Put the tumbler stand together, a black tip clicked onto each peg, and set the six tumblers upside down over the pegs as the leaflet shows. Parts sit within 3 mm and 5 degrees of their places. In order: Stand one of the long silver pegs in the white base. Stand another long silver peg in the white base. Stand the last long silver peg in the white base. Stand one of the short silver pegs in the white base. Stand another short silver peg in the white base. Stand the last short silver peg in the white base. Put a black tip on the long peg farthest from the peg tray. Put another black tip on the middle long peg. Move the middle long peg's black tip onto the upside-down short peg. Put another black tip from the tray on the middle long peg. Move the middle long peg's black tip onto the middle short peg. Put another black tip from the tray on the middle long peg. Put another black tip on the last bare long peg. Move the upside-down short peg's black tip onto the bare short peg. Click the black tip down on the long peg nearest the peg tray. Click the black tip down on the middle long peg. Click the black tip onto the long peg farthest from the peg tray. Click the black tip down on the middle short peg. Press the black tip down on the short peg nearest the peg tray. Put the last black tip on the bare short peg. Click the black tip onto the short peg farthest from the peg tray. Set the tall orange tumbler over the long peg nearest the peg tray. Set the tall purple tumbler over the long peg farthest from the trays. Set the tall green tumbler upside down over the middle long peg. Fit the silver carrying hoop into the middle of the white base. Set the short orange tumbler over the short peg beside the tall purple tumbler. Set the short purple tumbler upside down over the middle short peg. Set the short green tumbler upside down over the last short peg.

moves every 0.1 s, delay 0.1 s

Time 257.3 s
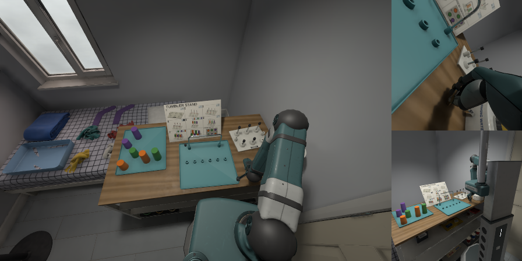C552 R588730345532595501500499600001t516540624i524555625m506556625e580592328

R497504503500507507500i499498499
R497503503500507507500
R498503503500507506500m499497499
R498503503500507506500
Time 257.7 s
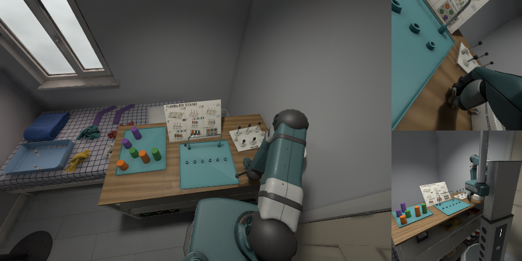C552 R587731346523597498510500600003t515539624i524557626m507556625e580591328

R498504503501507506500
R498504503501507506500i499496499m500498500
R499504503501507506500
R499504504501507506500
